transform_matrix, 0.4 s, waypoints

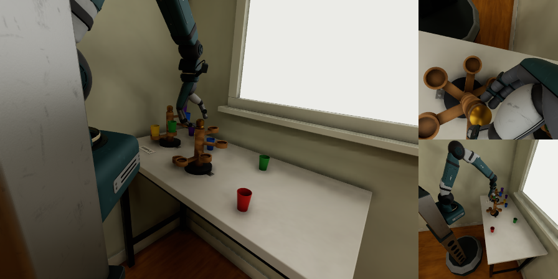R 463 -208 197, 14 -58 -80, -19 78 -60, 37, tips 15 21 124, 21 73 125, 4 73 125. Base. Camera -238 -230 367, 94 -3 -33, -1 -100 6
matrix: -0.972 -0.189 0.139 0.463 -0.235 0.777 -0.584 -0.208 0.002 -0.601 -0.800 0.197; gripper: 0.037; thumb: 0.015 0.021 0.124; index: 0.021 0.073 0.125; middle: 0.004 0.073 0.125
base: 0.000 0.000 0.000

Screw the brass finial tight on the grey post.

matrix: -0.642 -0.613 0.461 0.461 -0.767 0.513 -0.386 -0.211 0.000 -0.602 -0.799 0.196; gripper: 0.036
